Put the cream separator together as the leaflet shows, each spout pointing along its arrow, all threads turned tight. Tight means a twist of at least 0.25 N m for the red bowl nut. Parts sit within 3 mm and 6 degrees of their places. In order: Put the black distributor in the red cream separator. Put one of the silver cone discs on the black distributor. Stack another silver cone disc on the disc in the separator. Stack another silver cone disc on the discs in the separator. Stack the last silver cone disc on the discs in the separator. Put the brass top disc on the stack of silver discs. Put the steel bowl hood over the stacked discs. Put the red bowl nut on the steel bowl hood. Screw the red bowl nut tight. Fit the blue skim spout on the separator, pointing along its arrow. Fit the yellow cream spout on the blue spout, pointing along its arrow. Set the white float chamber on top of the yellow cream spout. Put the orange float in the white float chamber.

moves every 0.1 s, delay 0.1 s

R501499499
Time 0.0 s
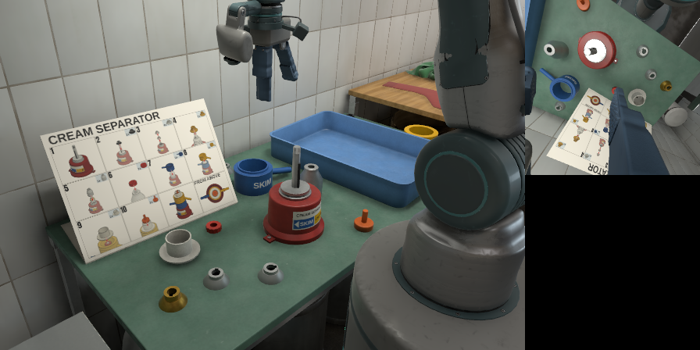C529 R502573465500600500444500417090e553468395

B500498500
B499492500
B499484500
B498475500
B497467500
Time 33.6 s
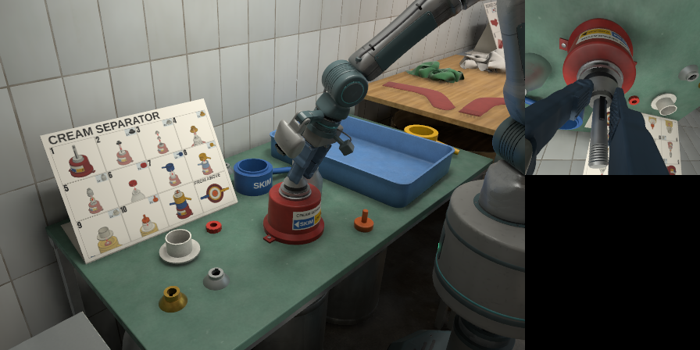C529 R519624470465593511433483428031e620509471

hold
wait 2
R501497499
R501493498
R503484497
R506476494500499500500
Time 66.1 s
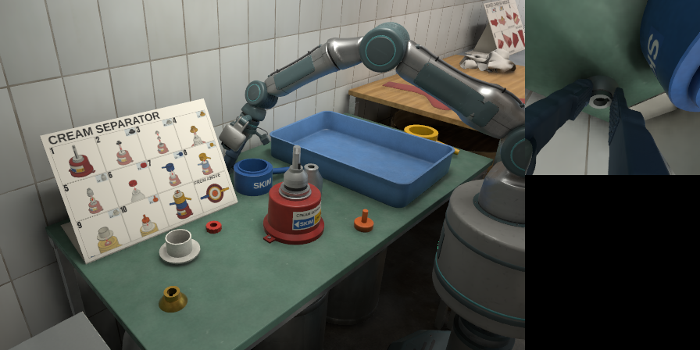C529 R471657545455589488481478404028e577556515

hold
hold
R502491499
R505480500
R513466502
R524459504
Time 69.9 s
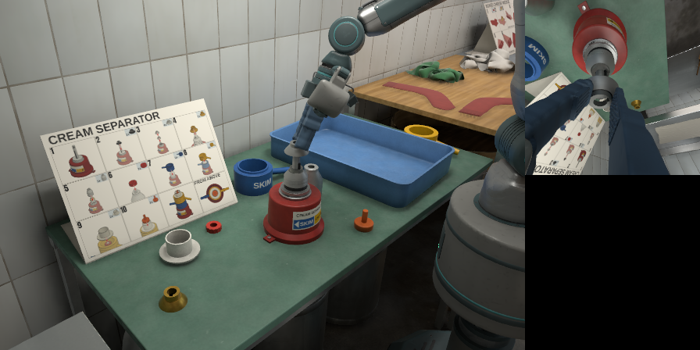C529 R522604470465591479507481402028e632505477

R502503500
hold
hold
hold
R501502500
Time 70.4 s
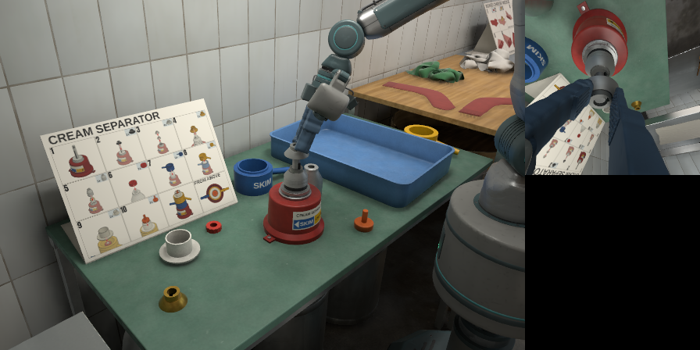C529 R522606470464591479507481402028e631505477

R501506500
R502511500
R502514501
R502516501
R501517501
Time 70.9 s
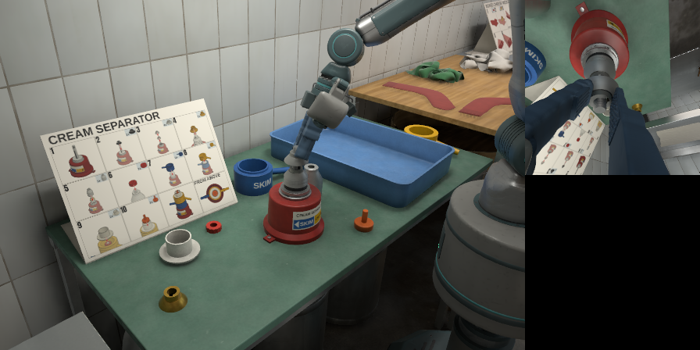C529 R522611470465591479507481402028e629506477

R501514500501500500500
R501510500
R502506500
R502503500
hold
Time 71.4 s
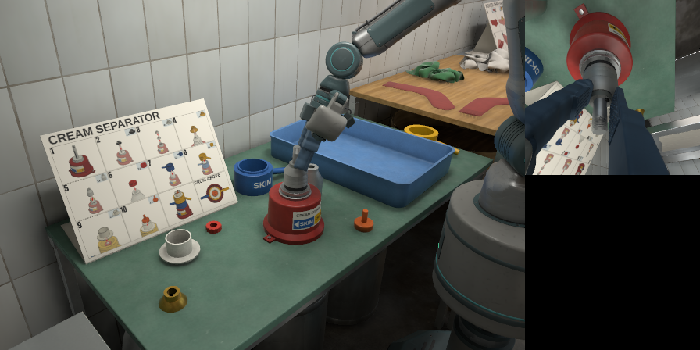C529 R522617470465591480507481402028e626507478

hold
hold
R501499500500500500518
hold
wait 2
R502498501
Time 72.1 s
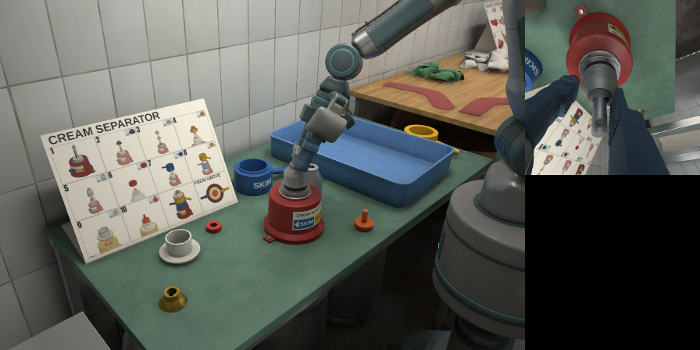C529 R522618470465591480507481402046e625507478

hold
hold
hold
R502497499
R503493498
R506483499
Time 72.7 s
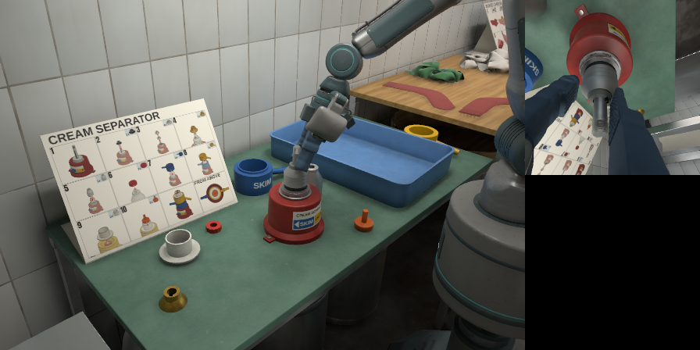C529 R523617470465591480507481402046e626507478

R508473499
R510460498
R509452493
R500452481500500501500
R487462467
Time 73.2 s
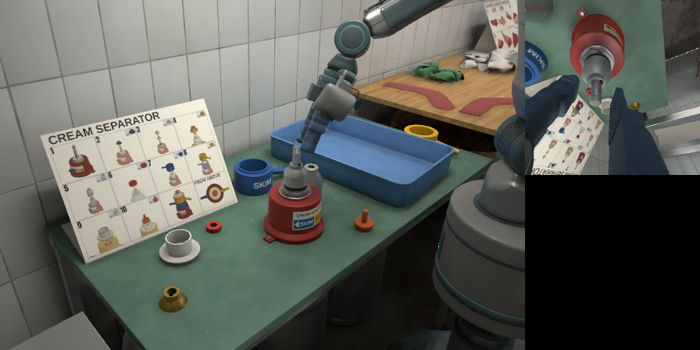C529 R526603469465591480507482402046e635504477

R473482456501500501500
R464502453
R460516453501501501500
R459522456
R460527459500500502500
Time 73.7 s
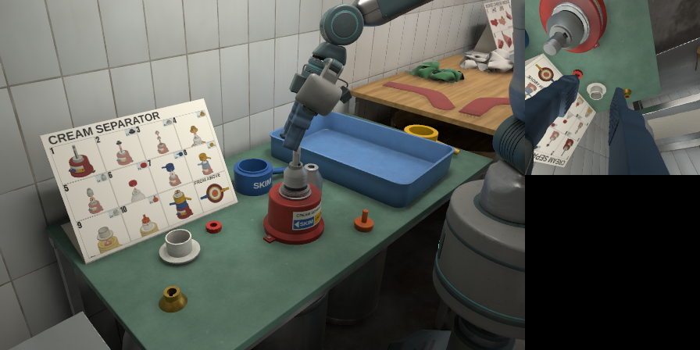C529 R512596449464592482506484402046e626507471

R459531463500500502500
R459534465500500502500
R458535466500500502500
R458535467501500502500
R458535467501501502500
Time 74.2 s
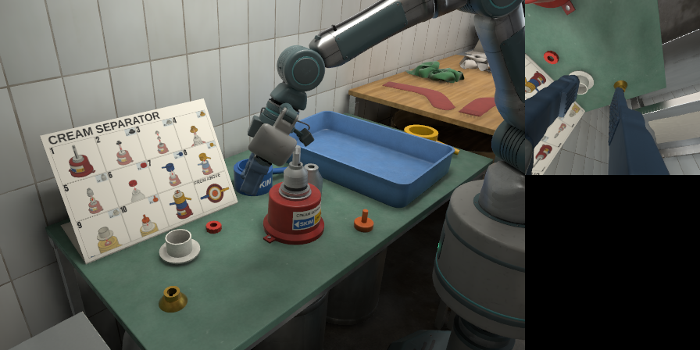C529 R491612430463591484506485401046e602519462

R459535466
R460535466500500502500
R461534468500500502500
R463533469
R469532474500500502500
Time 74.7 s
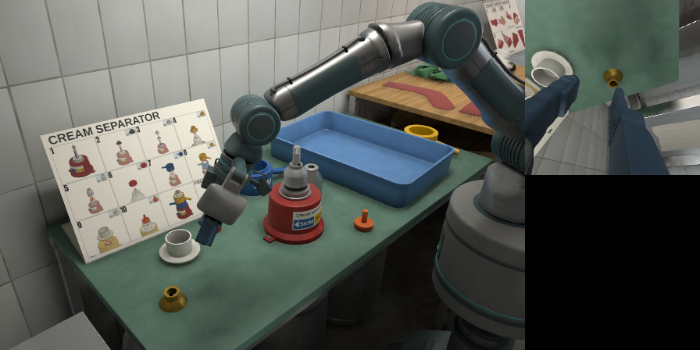C529 R470630413461591486505487401046e582540450

R475530480
R484526487
R492522493
R498513498
R500504500
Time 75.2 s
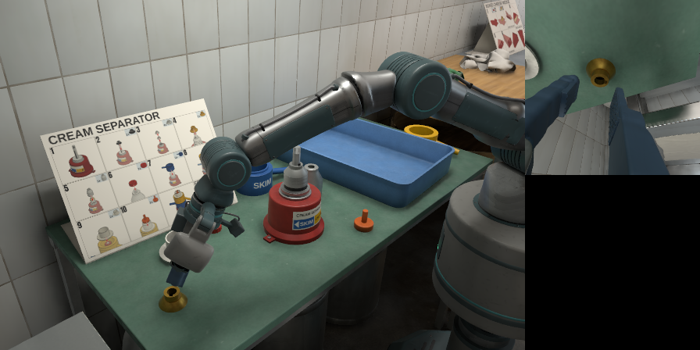C529 R459644403460591486505487401046e571559444

hold
hold
hold
R500503501
R499507501
R498513501
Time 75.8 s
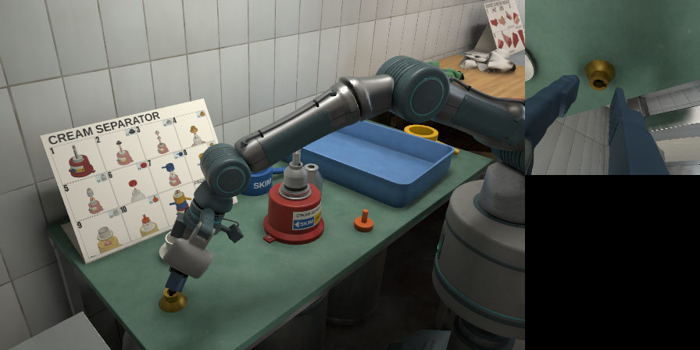C529 R458647403460591486506487401046e571560444

R497515501500499501500
R497516501
R498512501
R499508500
R500505500
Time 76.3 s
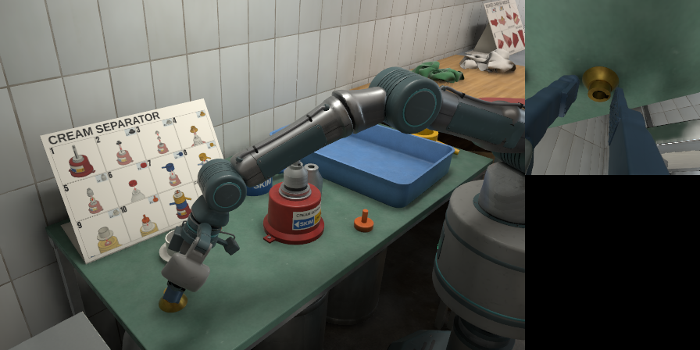C529 R457655403460590486506487401046e568565444

R500502501
R501501503
hold
hold
R502499500
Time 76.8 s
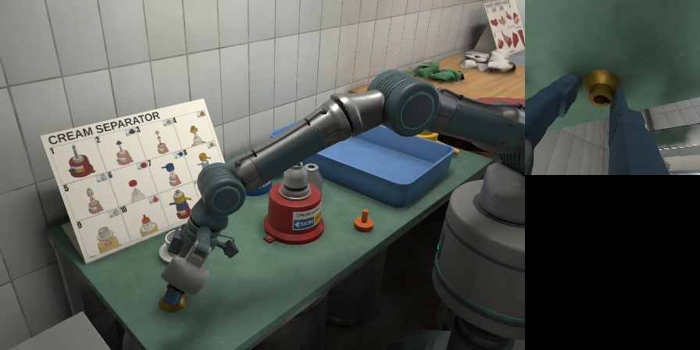C529 R456656404459590486506487401046e568567444

R502499500500500500476
hold
hold
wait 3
R501498500500500500490
hold
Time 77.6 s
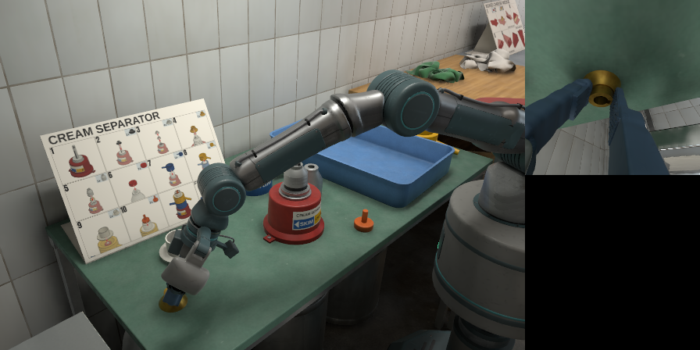C529 R456656404459590486506487401029e568567444

hold
hold
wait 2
R503489502
R505479504
R511468510
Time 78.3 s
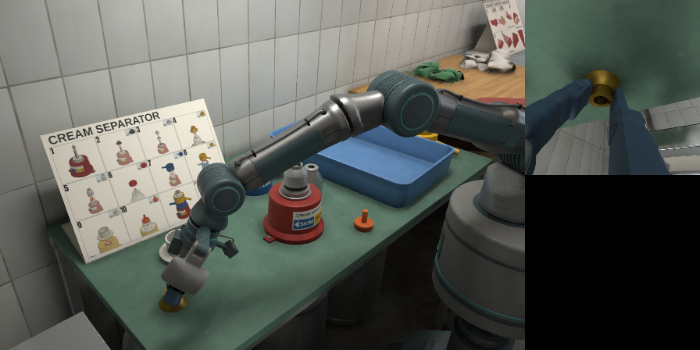C529 R456656404460590486506487401029e568567444

R518465518
R526462527500497500500
R532461534500493500500
R535461537500489500500
R537462538500488499500
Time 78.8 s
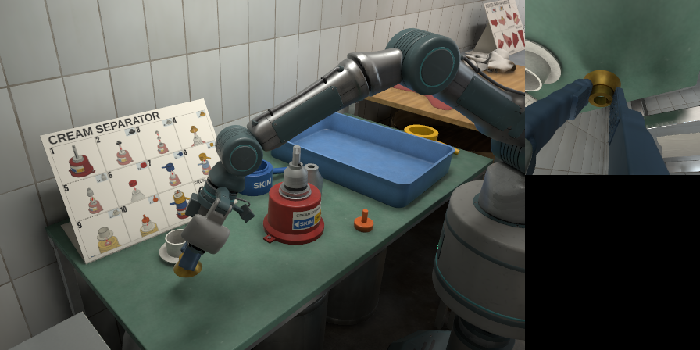C529 R467637416459590483513487402029e580541454

R537464537500487499500
R537464538500486499500
R538465538501485499500
R538464538501485499500
R538465538500485499500
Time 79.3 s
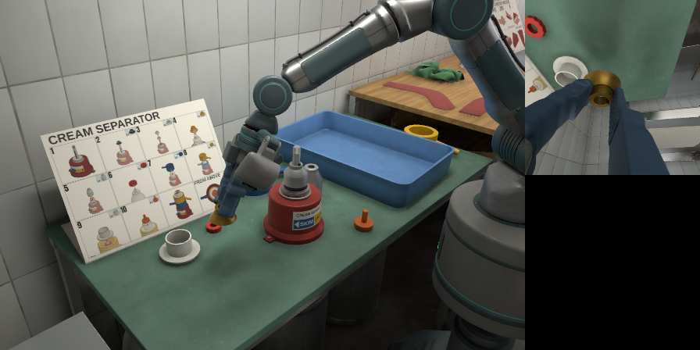C529 R483622433464590474533487407029e593525464

R538465539500484499500
R539467539500484499500
R539467539500485499500
R540469539500486499500
R541471539500486499500
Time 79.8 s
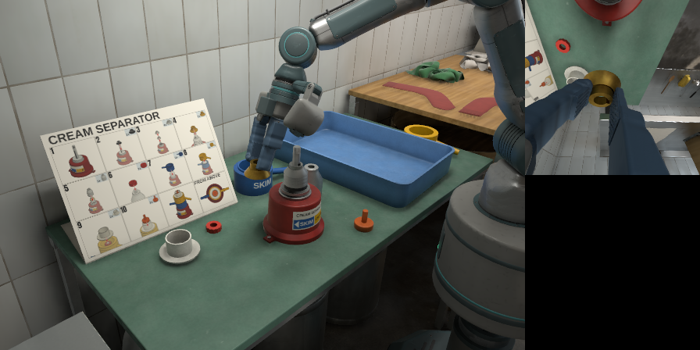C529 R502605452472590466556486418029e610513475

R540477537500488499500
R538483533501490499500
R532494527501493499500
R524504520500495499500
R514513511500497499500
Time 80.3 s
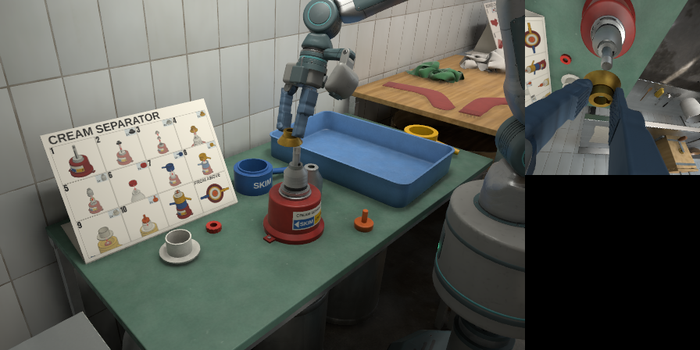C529 R521596469479590461570486430029e624507480

R506515504
R502510501
hold
hold
hold
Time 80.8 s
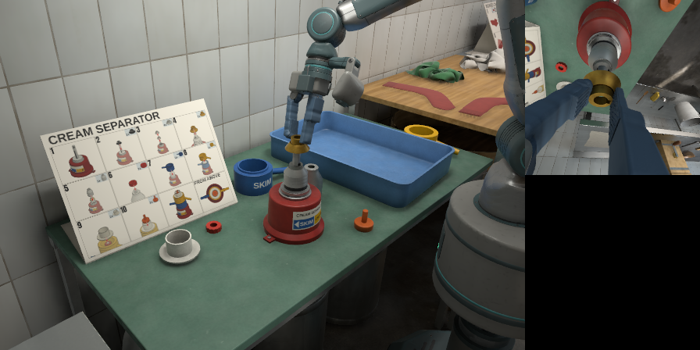C529 R524601472481590461572485432029e624508481

hold
R501499500
R500501500
R500502499
R500503499
R501503500
R502503500
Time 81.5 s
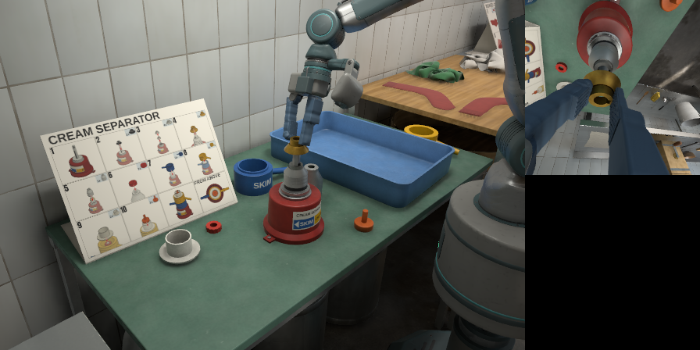C529 R523602471481590461572486432029e623508481

R502503500
R502504500
R501503501
hold
hold
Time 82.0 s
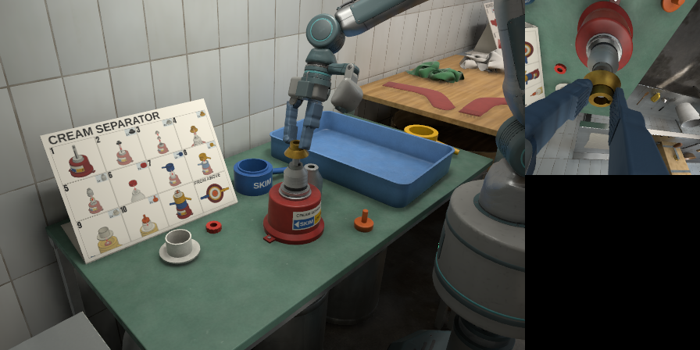C529 R523605471481590461572486432029e622508482

hold
R501501500
R501504500
R501509500
R502511500
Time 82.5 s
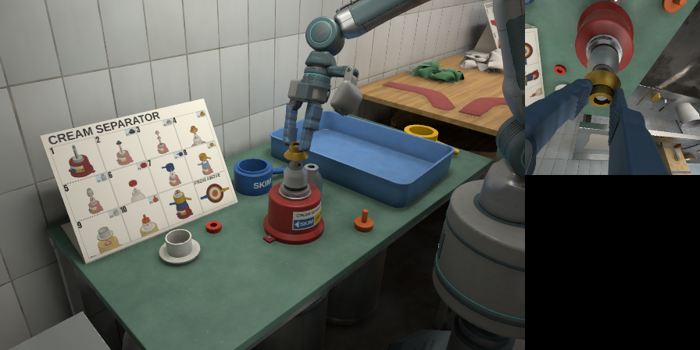C529 R523606471481590461572486432029e621508482

R501513500
R501512500
R501511500
R501508500
R501505500
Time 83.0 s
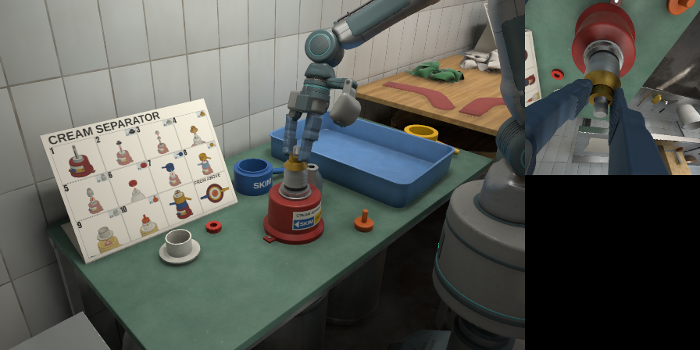C529 R523613471481590461572486432029e619509482

R501502500
hold
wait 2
R501499500500500501517
hold
R501498500500500500500
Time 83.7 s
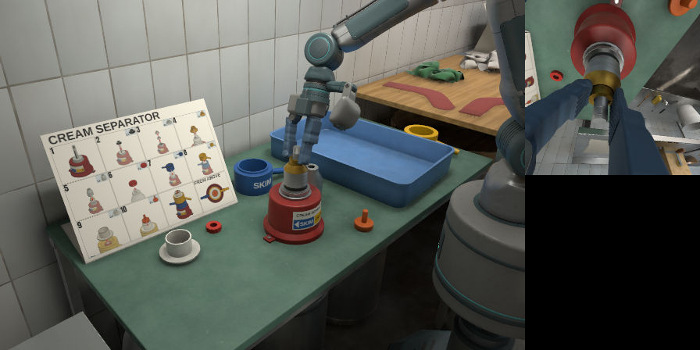C529 R523614471481590461572486432029e618510482

hold
hold
hold
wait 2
R503497500
R504494501
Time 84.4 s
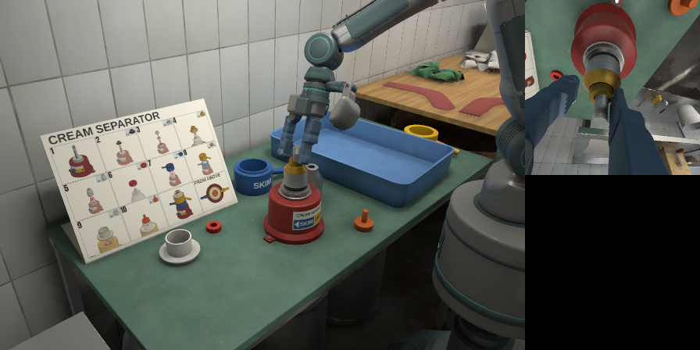C529 R523614471481590461572486432046e618510482

R507485504
R510478509500500500540
R518483523502504501540
R526497536503509501540
R529513546505515502525
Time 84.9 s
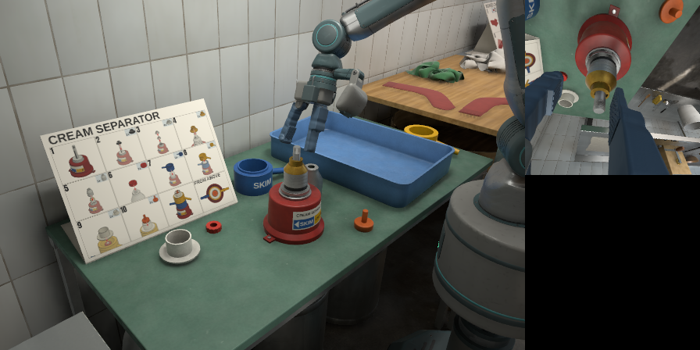C529 R528608477479590463569487429078e624507482

R527524549506518502500
R523533547507519501500
R520536543507519500500
R516535536506516500500
R514532529505513500500
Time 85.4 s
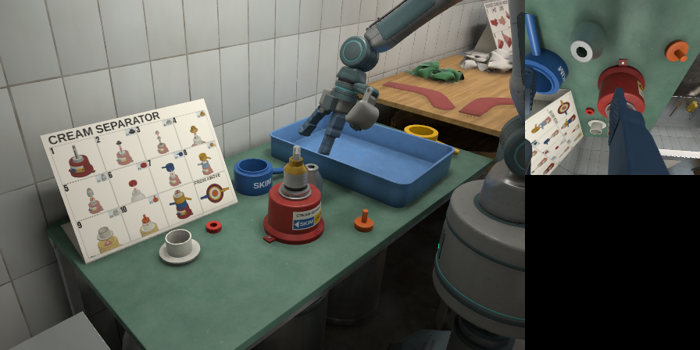C529 R540622500468592480545496411090e632505485

R509528519504509500500
R506524511503505500500
R503514504
hold
hold
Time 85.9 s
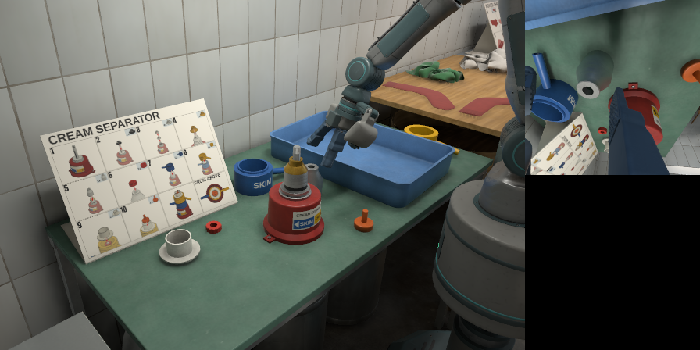C529 R543634507466593487535500406090e628507488

hold
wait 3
R500499499
hold
hold
R501499500
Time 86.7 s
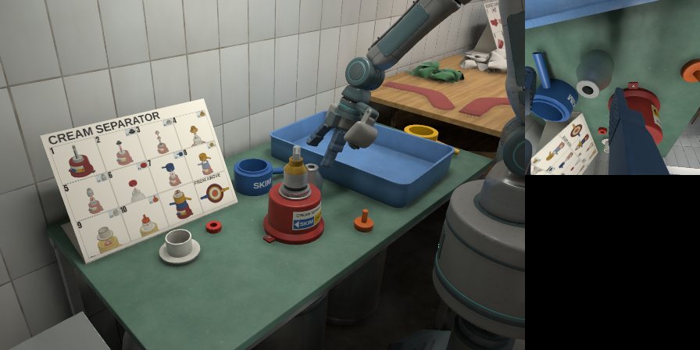C529 R543634507466593487536500407090e628507488

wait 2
R500503500
R498508499500501500500
R497513499
R496516498500501499500
R496519499
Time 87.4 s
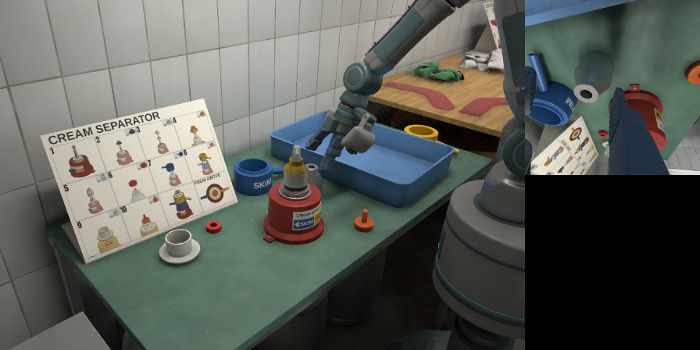C529 R541638507466593488535500406090e625508489

R495522498
R495523498
R496522498
R497518498
R498513499
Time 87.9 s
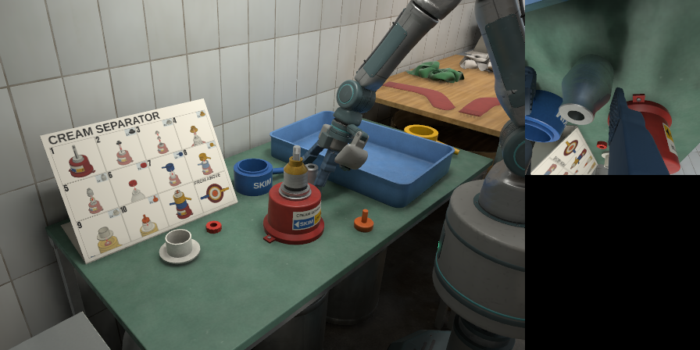C529 R539649506467594488534500406090e615512492

R498508499
R499506500
R499503501
R500502502
hold
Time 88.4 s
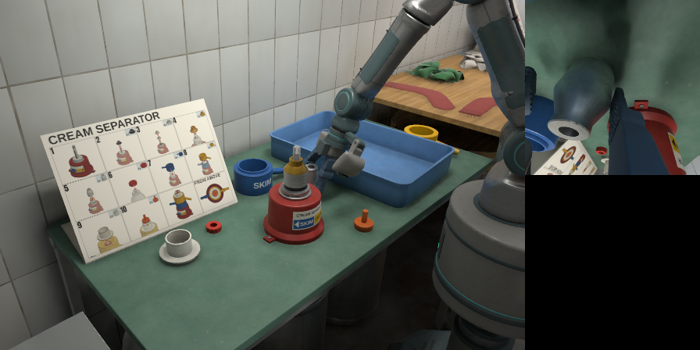C529 R537653506467593488534500406090e610515494

hold
hold
R501499500500500500473
hold
hold
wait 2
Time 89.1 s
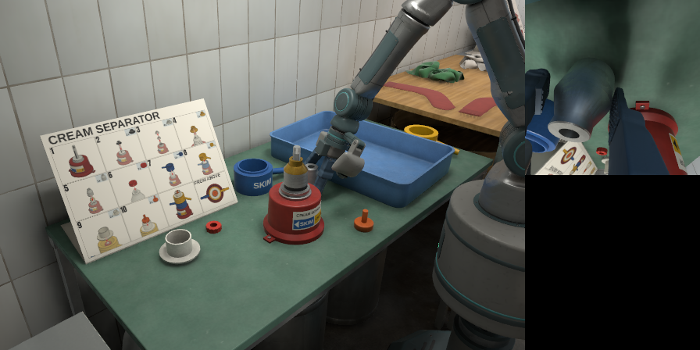C529 R537654506467593488534500406071e610515494

hold
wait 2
R501489500
R501477500
R500462499500502501500
R500452498500504501500
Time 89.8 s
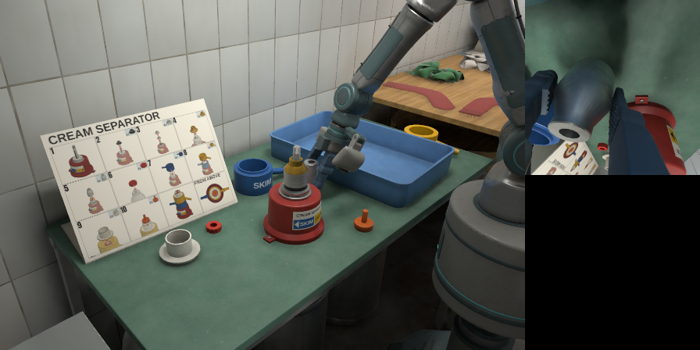C529 R537648506467593488534500406071e613514493

R499443495500505500500
R498437492500506500500
R494436486500507500500
R491438479500508500500
R488443470500508500500
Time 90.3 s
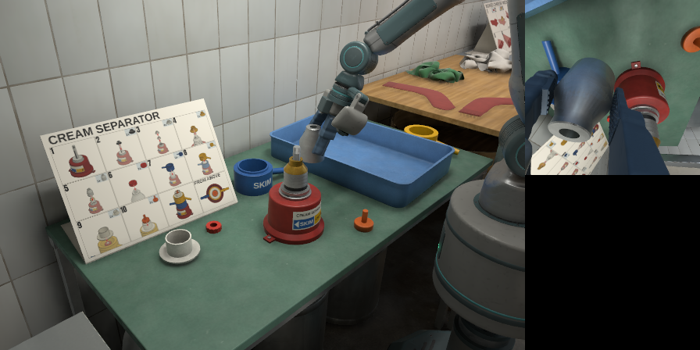C529 R536620502465593491524500403071e631505484

R487447463500507500500
R486451457500507500500
R486454455499506500500
R485462454499505501500
R485472455
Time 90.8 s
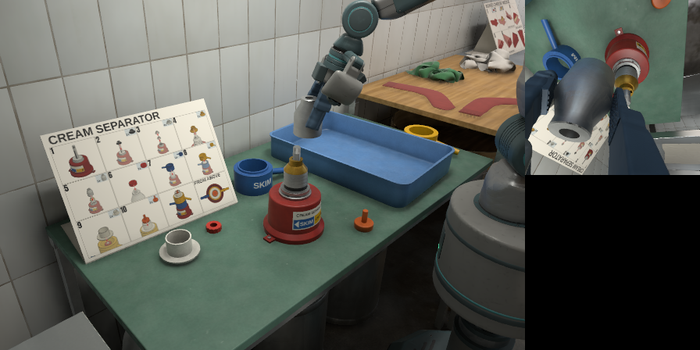C529 R529595482465594496512500401071e640503477

R485486458
R486497465499500500500
R491508478
R497512491
R501509498
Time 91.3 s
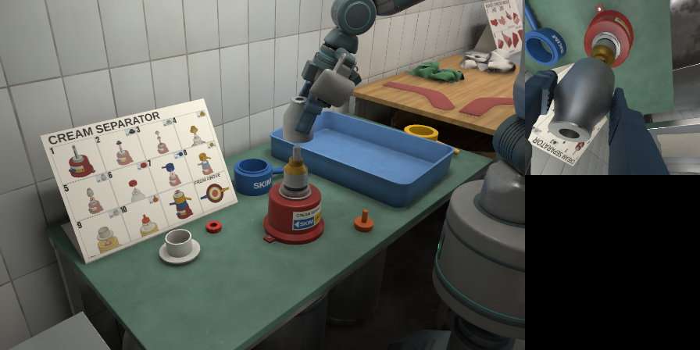C529 R522592465465594497510500400071e636504474

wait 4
R502498501
hold
R503498501
R502498501
hold
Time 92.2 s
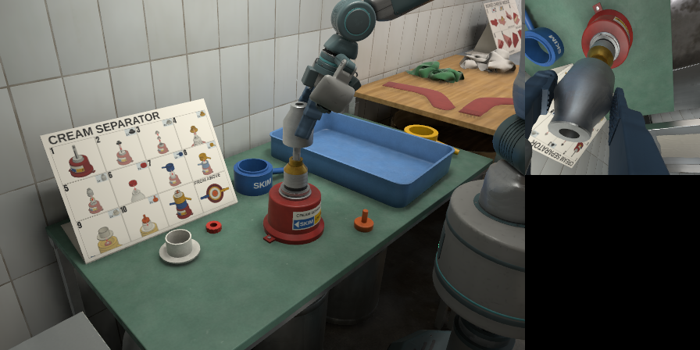C529 R522594465465594496510499400071e635504474

hold
hold
R502502500
R502506501
R501511501501500501500
R501513501
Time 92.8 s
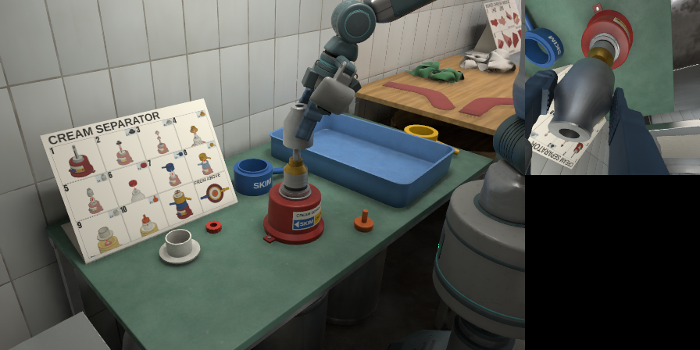C529 R522596465465594496510500400071e635504474

R501519501
R502523501
R501526501
R502525501
R502521501
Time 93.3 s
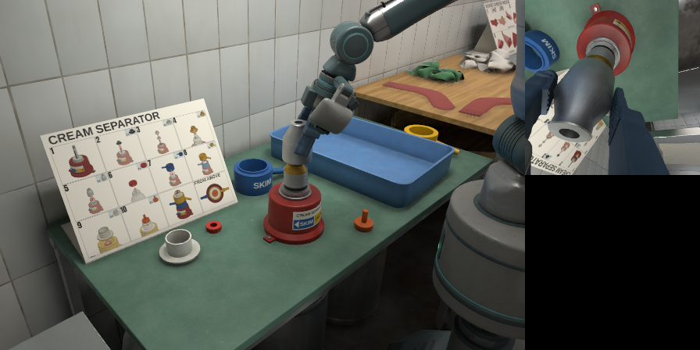C529 R522606466464593497510500400071e631505474

R502516501
R502509500
R502506500
hold
hold
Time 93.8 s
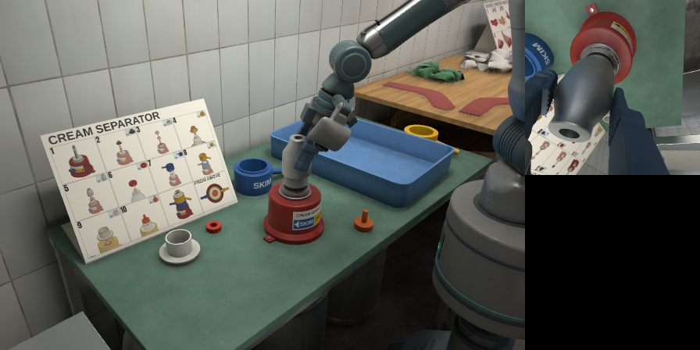C529 R522615466464593497510500400071e627506473

hold
R501498500
R501500500
R501502500
R502503501
R502504501
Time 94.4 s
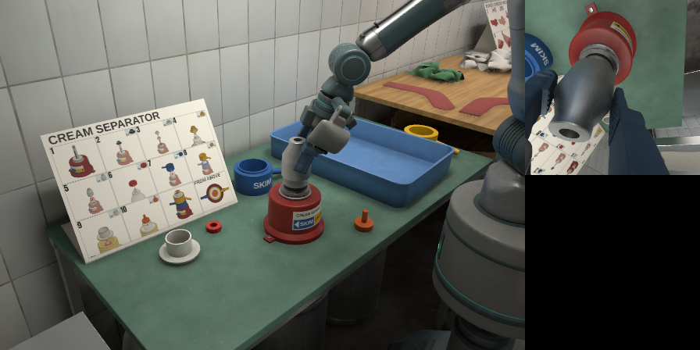C529 R522616466464593497510500400071e626506473

R502504501
R501504500
R502504500
R502506500
R502504501
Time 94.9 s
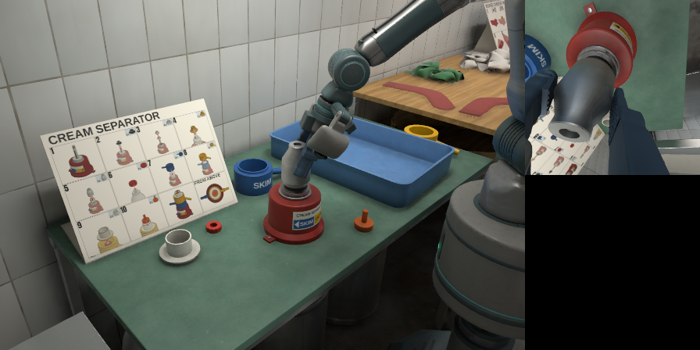C529 R522619466464593497510500401071e625507473

R502504501
R502504501
R502504500
R502504500
R502504500
